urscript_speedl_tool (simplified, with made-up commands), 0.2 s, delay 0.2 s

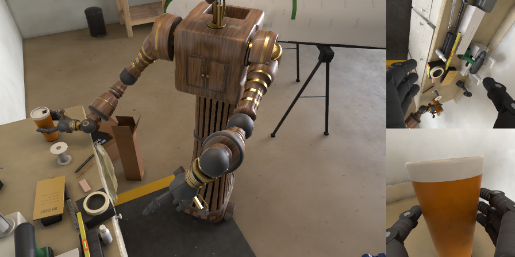R -769 1047 1091, -99 0 11, 11 1 99, 86, tips 0 -55 145, 23 50 147, 0 49 147, -23 49 147. L -82 763 443, -60 80 -7, -63 -53 -57, 104, tips 0 62 145, 23 -60 147, 0 -60 147, -23 -59 147. Camera 1165, 0 70 71, 100 -1 0

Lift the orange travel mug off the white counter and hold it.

right: speedl(in_tool([0.000, 0.000, 0.000, 0.00, 0.00, 0.00]), a=5)
right: rq_move(109)
right: set_thumb([0.000, 0.015, 0.000])
right: set_index([0.000, -0.014, 0.000])
right: set_middle([0.000, -0.014, 0.000])
right: set_ring([0.000, -0.014, 0.000])
left: speedl(in_tool([0.000, 0.000, 0.000, 0.00, 0.00, 0.00]), a=5)
left: rq_move(45)
left: set_thumb([0.000, 0.000, 0.000])
left: set_index([0.000, 0.000, 0.000])
left: set_middle([0.000, 0.000, 0.000])
left: set_ring([0.000, 0.000, 0.000])
